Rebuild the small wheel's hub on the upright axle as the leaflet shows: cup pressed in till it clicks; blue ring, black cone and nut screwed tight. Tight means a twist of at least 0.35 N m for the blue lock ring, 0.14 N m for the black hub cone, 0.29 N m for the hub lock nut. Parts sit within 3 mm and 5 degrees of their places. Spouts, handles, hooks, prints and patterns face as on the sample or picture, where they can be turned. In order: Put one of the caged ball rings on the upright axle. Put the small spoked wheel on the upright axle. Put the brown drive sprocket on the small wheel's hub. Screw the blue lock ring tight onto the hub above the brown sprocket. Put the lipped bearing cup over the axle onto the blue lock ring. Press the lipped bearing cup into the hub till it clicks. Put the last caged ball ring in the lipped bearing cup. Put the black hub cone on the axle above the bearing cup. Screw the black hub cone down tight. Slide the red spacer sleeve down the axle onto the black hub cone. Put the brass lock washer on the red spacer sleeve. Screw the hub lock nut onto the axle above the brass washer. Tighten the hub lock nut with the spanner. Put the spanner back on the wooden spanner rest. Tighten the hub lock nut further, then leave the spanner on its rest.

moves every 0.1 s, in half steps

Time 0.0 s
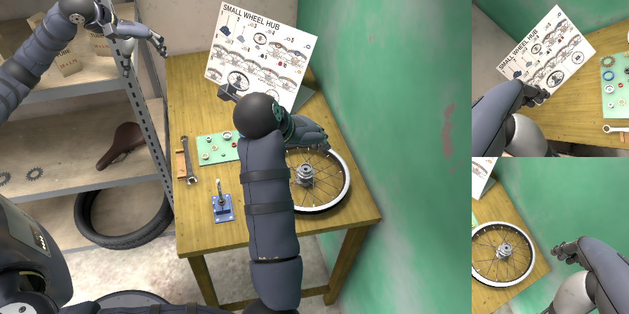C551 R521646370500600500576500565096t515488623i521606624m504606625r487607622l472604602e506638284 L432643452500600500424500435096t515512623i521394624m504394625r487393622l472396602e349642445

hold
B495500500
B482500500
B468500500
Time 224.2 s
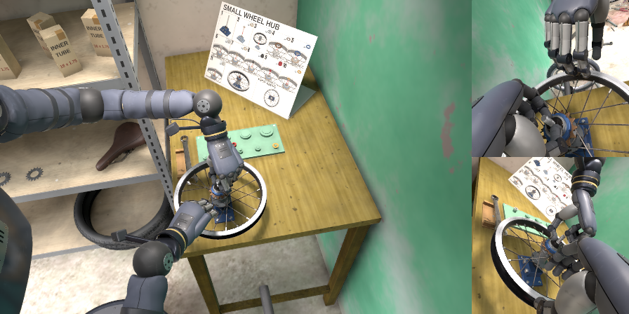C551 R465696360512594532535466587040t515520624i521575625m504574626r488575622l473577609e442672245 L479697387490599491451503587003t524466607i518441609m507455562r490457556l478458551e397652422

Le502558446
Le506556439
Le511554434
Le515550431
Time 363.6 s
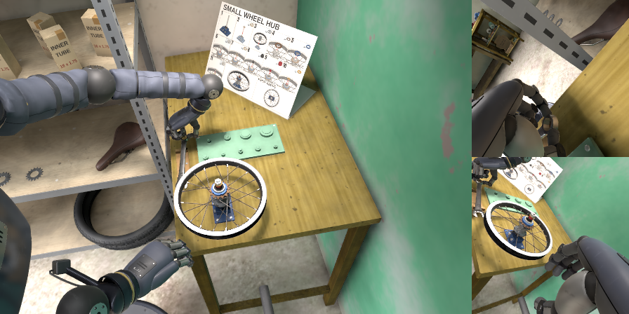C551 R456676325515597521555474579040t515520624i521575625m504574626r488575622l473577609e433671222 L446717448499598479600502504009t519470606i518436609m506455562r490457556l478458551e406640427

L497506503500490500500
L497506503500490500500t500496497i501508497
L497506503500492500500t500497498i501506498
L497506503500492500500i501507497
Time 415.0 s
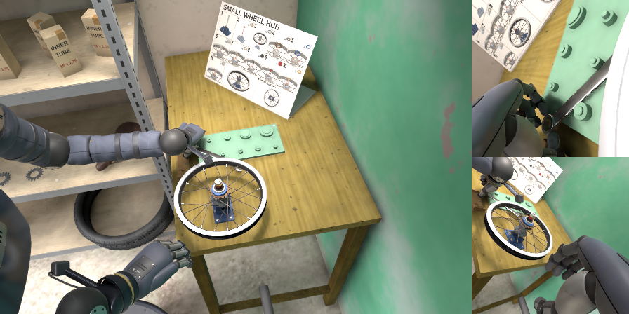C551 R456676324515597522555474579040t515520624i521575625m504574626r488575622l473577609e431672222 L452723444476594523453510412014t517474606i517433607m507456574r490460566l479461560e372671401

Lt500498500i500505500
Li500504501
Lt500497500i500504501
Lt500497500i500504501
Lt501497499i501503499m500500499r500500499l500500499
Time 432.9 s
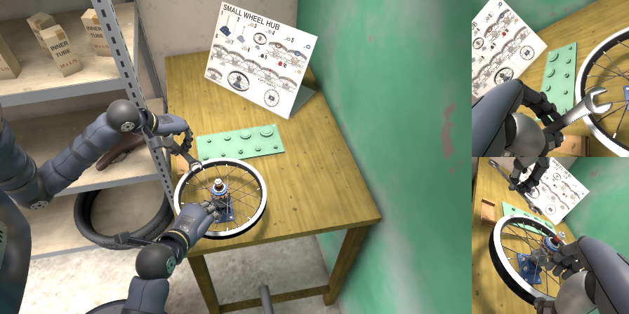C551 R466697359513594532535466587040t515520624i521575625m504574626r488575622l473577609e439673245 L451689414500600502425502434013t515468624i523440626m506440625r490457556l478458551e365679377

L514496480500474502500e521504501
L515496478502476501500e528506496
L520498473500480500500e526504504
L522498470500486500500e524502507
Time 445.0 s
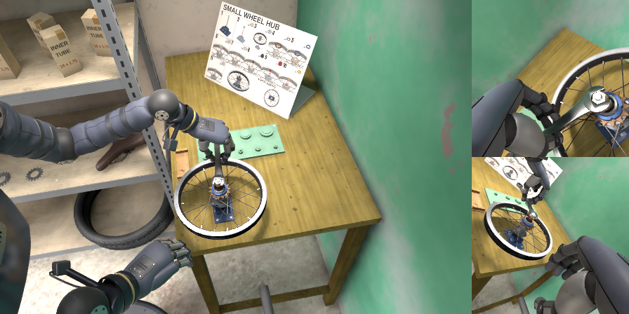C551 R456676324515597522555474579040t515520624i521575625m504574626r488575622l473577609e431672223 L478689406502600503400502499011t515469625i523442625m505443625r490457556l478458551e379670404

L514498499500516500500
L516498498500518498500
L518498498501518498500
L518496498502518500500
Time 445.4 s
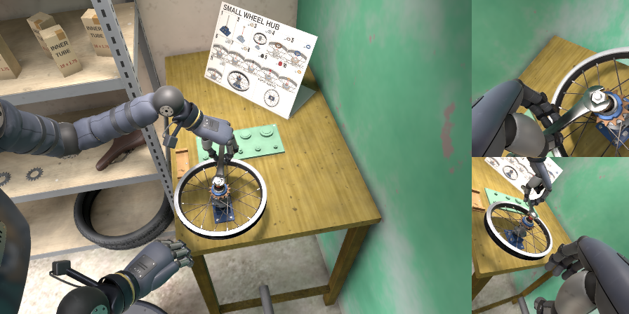C551 R456676324515597522555474579040t515520624i521575625m504574626r488575622l473577609e431672223 L480689406503600504401502511011t515469625i523442625m505443625r490457556l478458551e381668407

L518496498500518500500
L516498496500518498500
L516498496500518498500
L518498496500518498500
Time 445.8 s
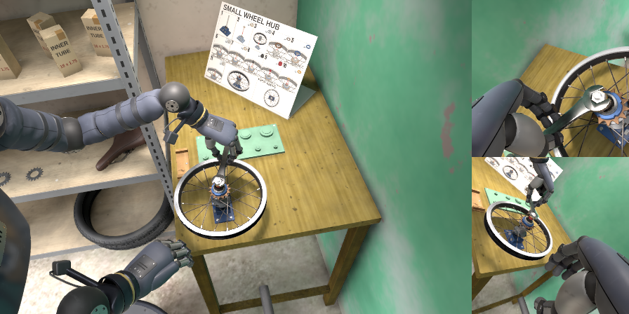C551 R456676324515597522555474579040t515520624i521575625m504574626r488575622l473577609e431672223 L483689406503600503403502524011t515469625i523442625m505443625r490457556l478458551e383666410

L517498494500518498500
L517498494500518498500
L517498494500518500500
L517496492500518500500
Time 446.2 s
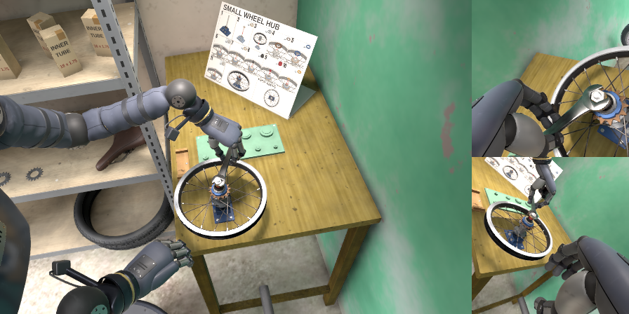C551 R456676325515597522555474579040t515520624i521575625m504574626r488575622l473577609e431672223 L485689405503600503407501537011t515470625i523443625m505444624r490457556l478458551e386664411

L500498500500498498500t500468487m501507497
hold
hold
hold
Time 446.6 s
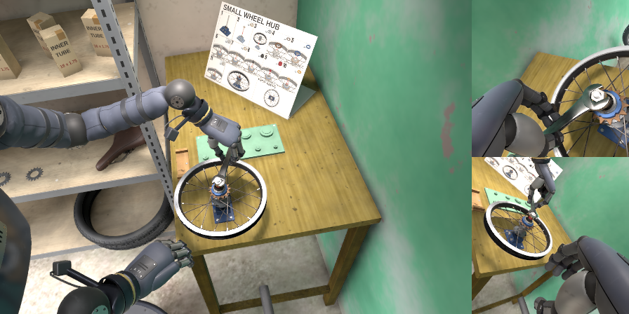C551 R456676324515597522555474579040t515520624i521575625m504574626r488575622l473577609e431672222 L484689405503600503406502534011t515468625i524441625m507443625r490457556l478458551e385664412

hold
hold
L507496496500508500500
L509496496500512500500
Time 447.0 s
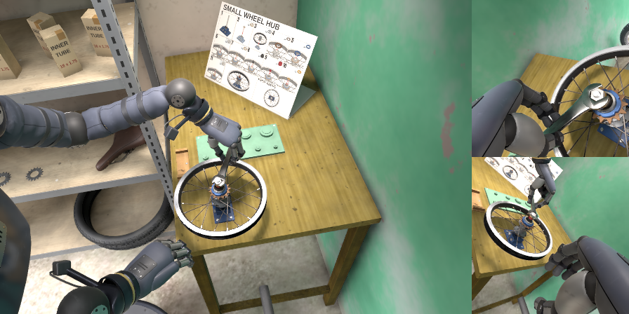C551 R456676324515597522555474579040t515520624i521575625m504574626r488575622l473577609e431672222 L484689405503600503407502537011t516468625i523441625m507443625r490457556l478458551e386664412

L511496495500510498500
L511498495500510498500
L513498493500510498500
L513496493500508498500
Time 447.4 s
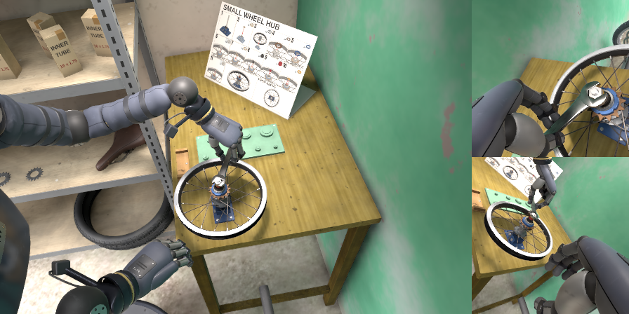C551 R456676325515597522555474579040t515520624i521575625m504574626r488575622l473577609e431672223 L485690405503600503410502543011t517469625i523442625m507444625r490457556l478458551e387663413

L513496493
Lt497468486m499505497
hold
hold
L507496496500496498500t497468487i498510497m500504498
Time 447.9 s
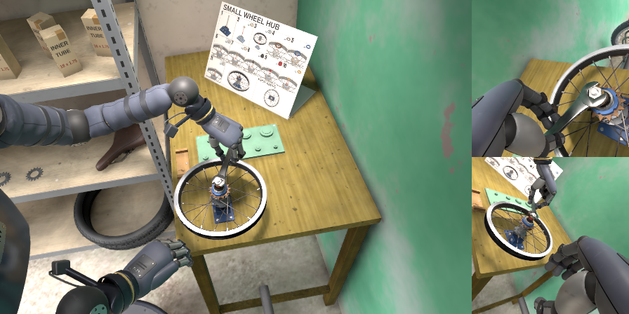C551 R456676325515597522555474579040t515520624i521575625m504574626r488575622l473577609e431672223 L485689405503600503410502543011t516470625i523442625m506445624r490457556l478458551e387663413

L506496499500490498500
L504498499500488498500t497470488m500503498
L500496500500488498500
L500498500500490498500
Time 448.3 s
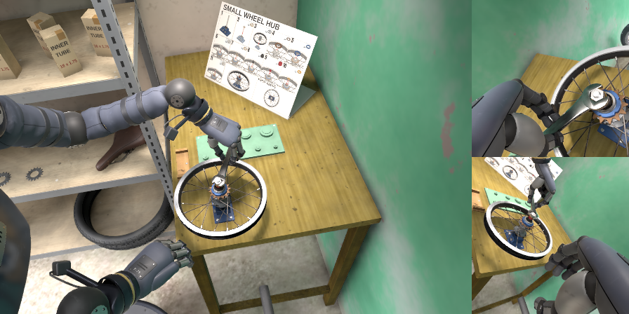C551 R456676324515597522555474579040t515520624i521575625m504574626r488575622l473577609e431672222 L484689405504600503406502535011t515468625i523441626m507442625r490457556l478458551e385663412

L500498500500492500500
L500498500500496500500t498473489m499507497
L500498500
R500500500
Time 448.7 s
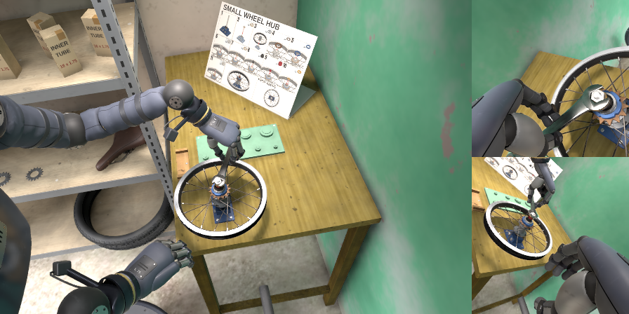C551 R456676324515597522555474579040t515520624i521575625m504574626r488575622l473577609e431672222 L484689405504600503405502532011t514467624i523441626m507442625r490457556l478458551e385664412

L502498500500500500500
L500498500t498476491i499511496m499507497
L498498500500496500500t498479492i499509496m499505497
L496498501500492500500t498481493i499508497m500504498
Lt498484494i499508497
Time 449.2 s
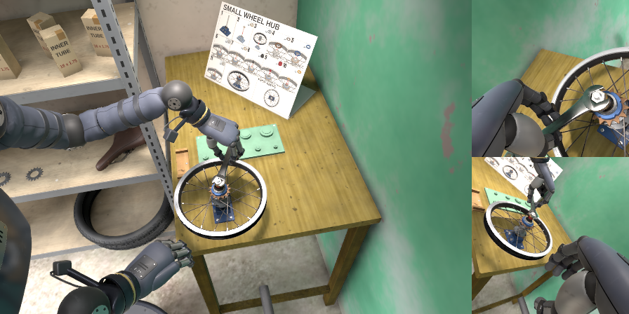C551 R456676324515597522555474579040t515520624i521575625m504574626r488575622l473577609e431672223 L483689405504600503404503528012t514467624i523440626m507440625r490457556l478458551e384664411

Lt499486495i499508497
Lt499487496i499508498
Li499507498m499504498
Lt499488497m499504499
L501498504
L504500507
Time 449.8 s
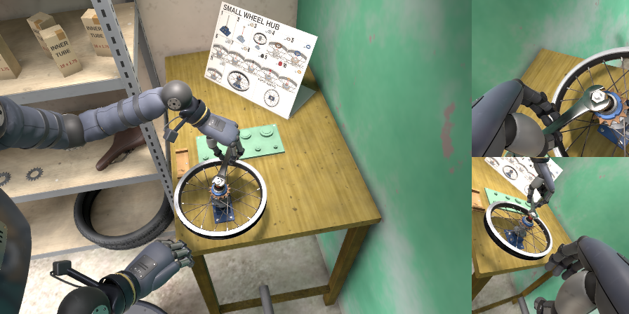C551 R456676324515597522555474579040t515520624i521575625m504574626r488575622l473577609e431672223 L483689406504600503404503528012t514467625i524439626m506440626r490457556l478458551e384664411

L504500509
L504498509t499488496
L504498509m500504498
hold
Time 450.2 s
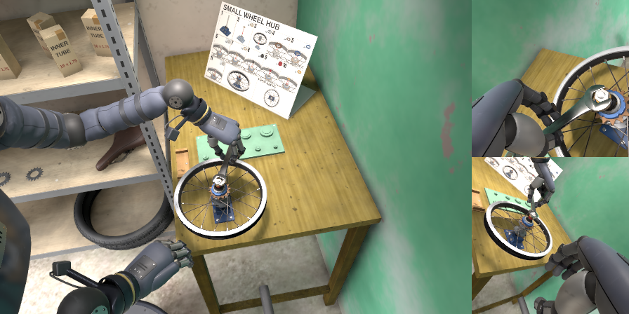C551 R456676324515597522555474579040t515520624i521575625m504574626r488575622l473577609e431672223 L484689406503600503404502529012t515467625i524440626m507440626r490457556l478458551e384664412

hold
L499498506500498500500
hold
L499500504500498500500
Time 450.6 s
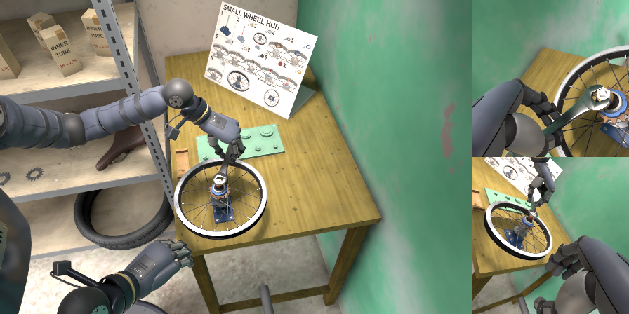C551 R456676324515597522555474579040t515520624i521575625m504574626r488575622l473577609e431672223 L484689407503600503404503528012t515467624i524439626m507440626r490457556l478458551e384664412

L498500499500496500500
hold
L498498499
hold
hold
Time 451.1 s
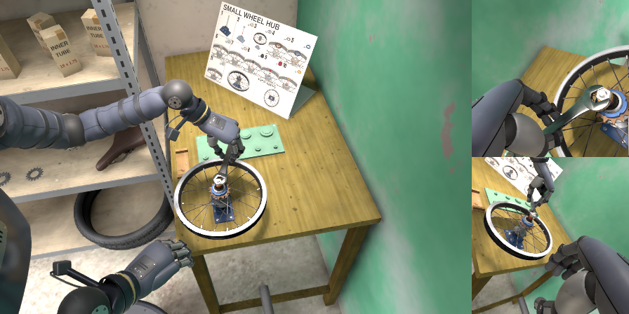C551 R456676324515597522555474579040t515520624i521575625m504574626r488575622l473577609e431672223 L484689407503600503403503526012t515467624i524439626m507440626r490457556l478458551e384664411

L501498504
L504498507
L505498511
L505498513
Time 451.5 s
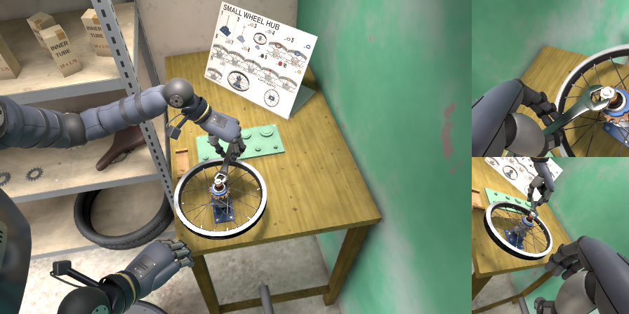C551 R456676324515597522555474579040t515520624i521575625m504574626r488575622l473577609e431672223 L484689409503600503403502526012t515467624i524439626m507440626r490457556l478458551e385664412

L507498515
L507498515
L504498509t501489497m499505498
hold
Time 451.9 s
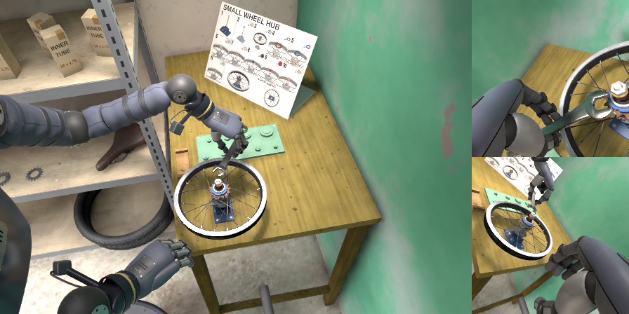C551 R456676325515597522555474579040t515520624i521575625m504574626r488575622l473577609e431672223 L486689412503600503404502526012t513467624i524440626m507439626r490457556l478458551e386663413

hold
hold
L486498511504494499500
L473498525505486497500
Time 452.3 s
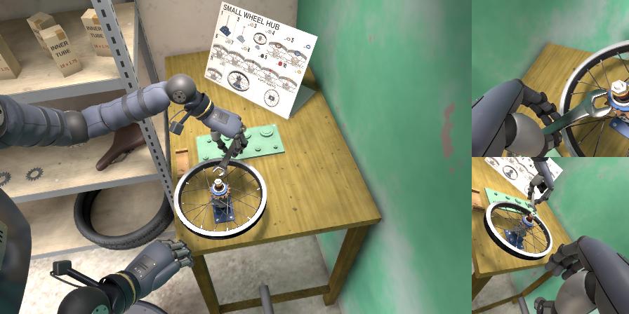C551 R456676324515597522555474579040t515520624i521575625m504574626r488575622l473577609e431672223 L485689413503600504403502524012t513467624i524440626m506439626r490457556l478458551e385663413

L467500528505482497500
L466500528505482497500t503489496i499505498m500507497
L462500529505482497500e456508488
L457504528503480497500e453508484
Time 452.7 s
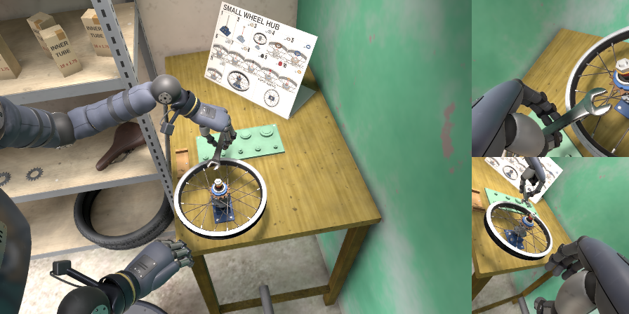C551 R456676325515597522555474579040t515520624i521575625m504574626r488575622l473577609e431672223 L477689419506599508401505511012t514467624i523440626m507440626r490457556l478458551e375664412

L450508524504478499500e447508484
L443508521504478499500
L440510518504478499500
L438512516502478500500
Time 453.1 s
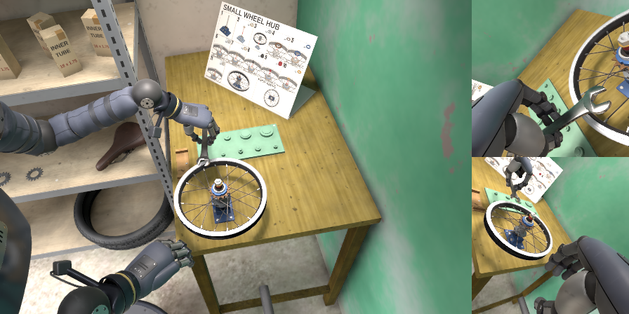C551 R456676324515597522555474579040t515520624i521575625m504574626r488575622l473577609e431672223 L465692425505599512400506494012t515467624i523440625m507440626r490457556l478458551e363665407

L437518511500478500500
L440522508500480500500
L446530504500482500500
L451538503500484502500
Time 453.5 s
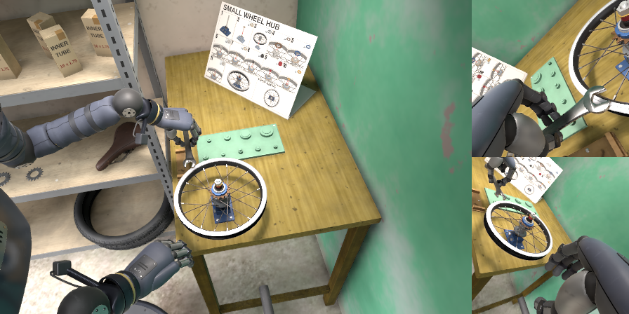C551 R456676324515597522555474579040t515520624i521575625m504574626r488575622l473577609e431672223 L452697427504599512402507479012t515467624i523440625m507440626r490457556l478458551e351667398

L463546500500488502500
L475548500500492500500
L485550497
L493550496
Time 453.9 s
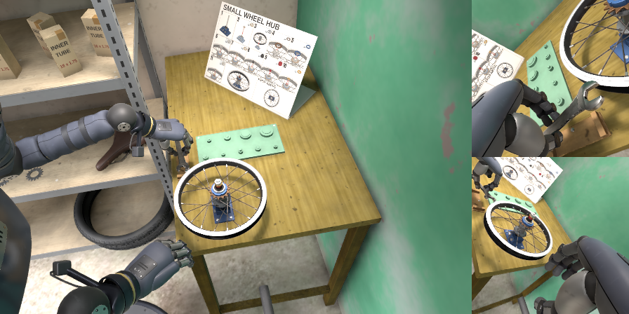C551 R456676324515597522555474579040t515520624i521575625m504574626r488575622l473577609e431672223 L446708427503599512404506473011t515467624i523440626m507442625r490457556l478458551e346668391

L497546495i499507499m500503499
L499538496
L500520498t503490498i499508498
L500506498
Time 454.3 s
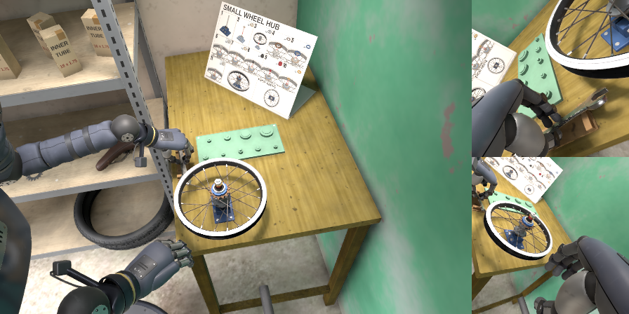C551 R456676324515597522555474579040t515520624i521575625m504574626r488575622l473577609e431672223 L445716426503599513404506473004t515462623i523443626m507443624r490457556l478458551e346669388

Lt500497500i500503499
Li500502499r500500501l500500501
Lt500495499r500501502
Ll501501502
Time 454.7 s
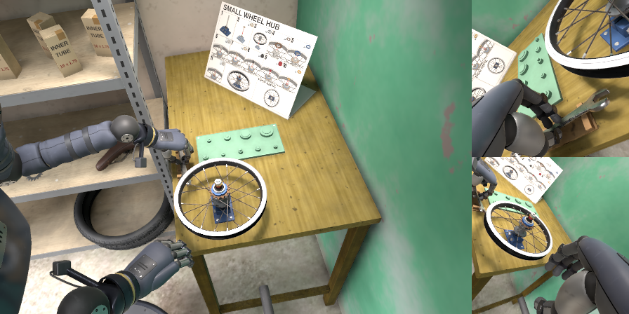C551 R456676324515597522555474579040t515520624i521575625m504574626r488575622l473577609e431672223 L445716426503599513404506473005t515463624i523444625m507444624r490458557l478458552e345669388

hold
Lt500494498r500500501
Li500502500
Lt501494498
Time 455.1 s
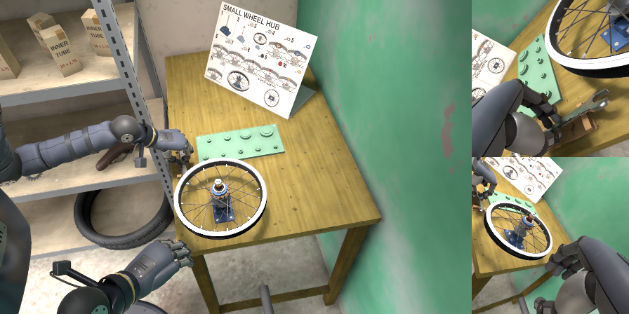C551 R456676324515597522555474579040t515520624i521575625m504574626r488575622l473577609e431672223 L445716426503599512404506473004t515463624i524444625m507444624r490458559l479459553e345669388

hold
Lt501496499
Lt500499500i500501500
Lt500501500i500499500m500499500
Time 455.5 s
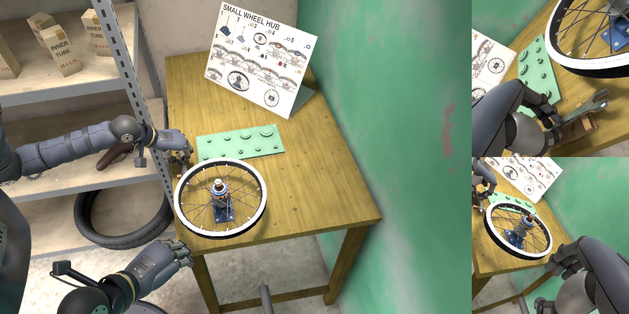C551 R456676324515597522555474579040t515520624i521575625m504574626r488575622l473577609e431672223 L445716426503599512404506473005t515464624i524444626m507444624r490458559l479459553e345669388

Lt500502500i500497500m500497500
Lt500503500i500496500m500495501
Lt500508500i500491500m500492501r500500502l500500501
Lt500508500i500491500m500492501l500500503
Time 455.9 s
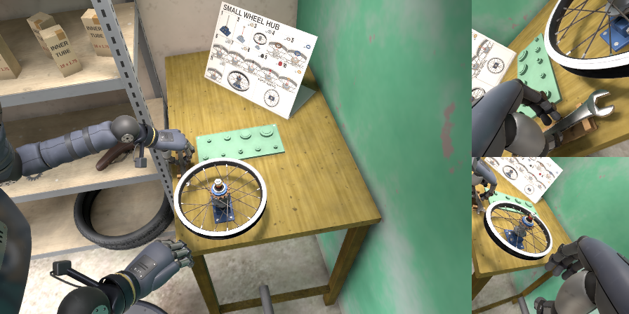C551 R456676324515597522555474579040t515520624i521575625m504574626r488575622l473577609e431672223 L445716426503599512404506473017t515469624i524437625m507437625r490458560l479459554e345669388

hold
Lr500500502l500500503
hold
Lr500500502l500500502
Lr500500502
Ll500501501
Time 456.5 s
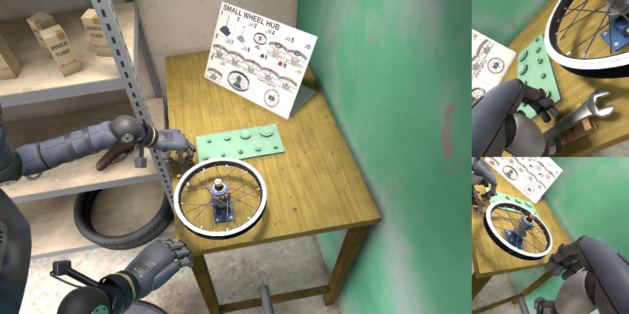C551 R456676324515597522555474579040t515520624i521575625m504574626r488575622l473577609e431672223 L445716426503599512404506473025t515473624i524432625m507433625r490458563l478460558e345669388

L500500502498500500500r500500502
L500498502496502501500r500501501
L500498502496504501500r500501501l501500501
L500500502494506501500r500501501
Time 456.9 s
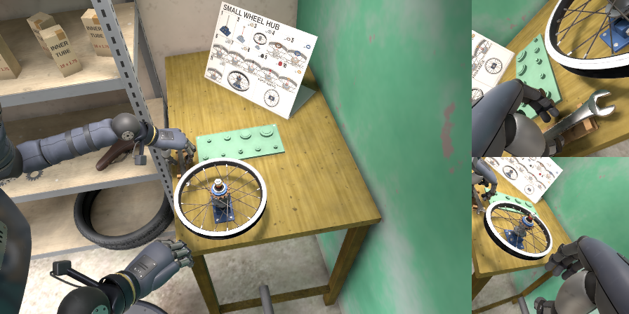C551 R456676324515597522555474579040t515520624i521575625m504574626r488575622l473577609e431672223 L445716426502599510403505475025t515473624i524432625m507433625r490459565l479460559e346669390

L502500501494506501500l501500501
L502498501494504501500
L500498502494504501500
L500498502496506501500
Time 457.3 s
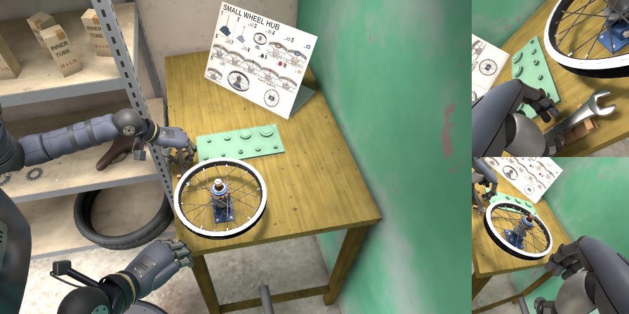C551 R456676324515597522555474579040t515520624i521575625m504574626r488575622l473577609e431672223 L446715426502600505402503478025t515473624i524432625m507433625r490459566l479461560e346667394

L500500502496506501500
L502500501494504501500
L502498501494504501500
L500498502496504499500
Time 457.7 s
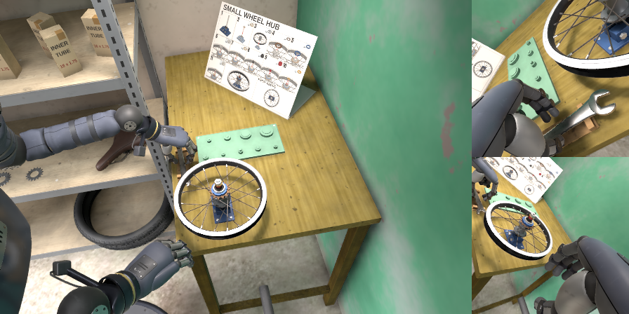C551 R456676324515597522555474579040t515520624i521575625m504574626r488575622l473577609e431672223 L446715427501600502402501482025t515473624i524432625m507433625r490459566l479461560e346665397

hold
L500500498498502500500
hold
hold
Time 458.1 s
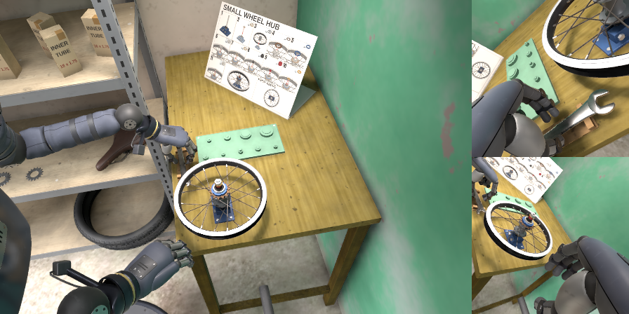C551 R456676324515597522555474579040t515520624i521575625m504574626r488575622l473577609e431672223 L446715427501600500401501483025t515473624i524432625m507433625r490459566l479461560e346665399

L500502500501498498500
L498504500501496496500
L496506499501496494500
L496508499501496494500
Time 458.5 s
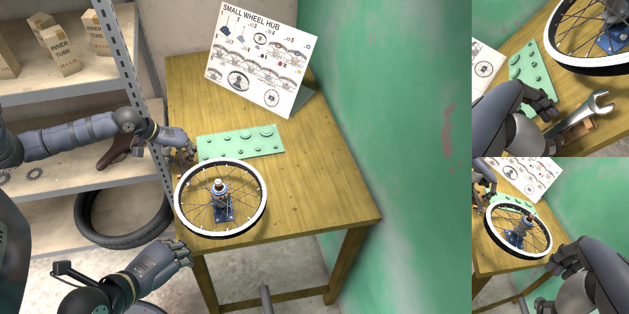C551 R456676324515597522555474579040t515520624i521575625m504574626r488575622l473577609e431672223 L446716426505600501402505480025t515473624i524432625m507433625r490459566l479461560e345665396

L498510500501498496500
L498512500501498496500
L500514498
L500512500
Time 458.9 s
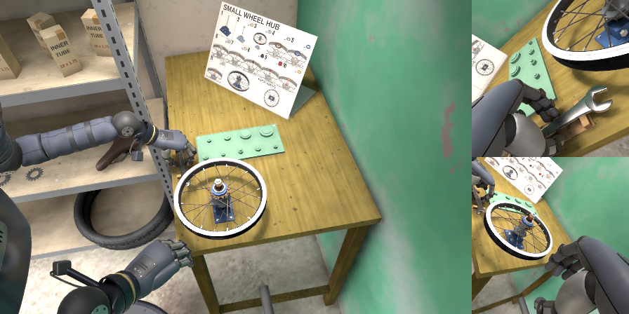C551 R456676324515597522555474579040t515520624i521575625m504574626r488575622l473577609e431672223 L445719426507600502402507479025t515473624i524432625m507433625r490459566l479461560e344666394

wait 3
Li500501500m500501500
Lt501496499i500503499m500503499r500500499l500500499
Lt500498500i500504500m500503500r500500501l500501500
Lt500499500i500501500m500501500r500500501
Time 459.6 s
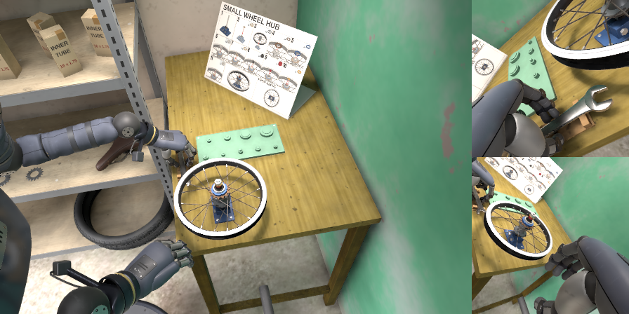C551 R456676324515597522555474579040t515520624i521575625m504574626r488575622l473577609e431672223 L446719427507600502402507479021t515471624i524435625m507436625r490459565l479461559e345666394

Lt501496499i500502499m500501499r500500499l500500499
Lt501494499i500503499m500503499r500500497l500500497
Ll501500497
Lt500496499r500500497l501500497
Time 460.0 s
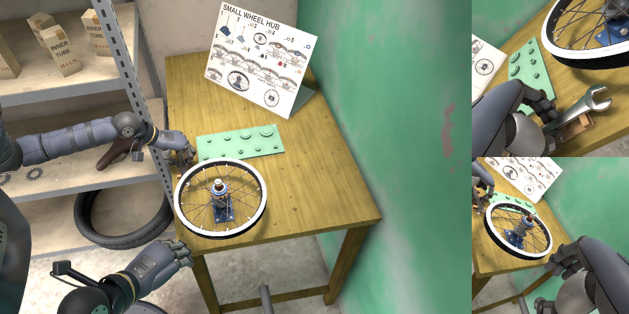C551 R456676324515597522555474579040t515520624i521575625m504574626r488575622l473577609e431672223 L445719427507600502402507479014t516467623i524438624m507438624r491460563l479461557e345666394

Lt500495499i499502500m499502500r500500497
Lt500495499i499503500l500500498
Lt500495499m500503499r499500497l500500498
Lt500495499i500504499m500503499l500499498
Lm500503499r500499497l500499498
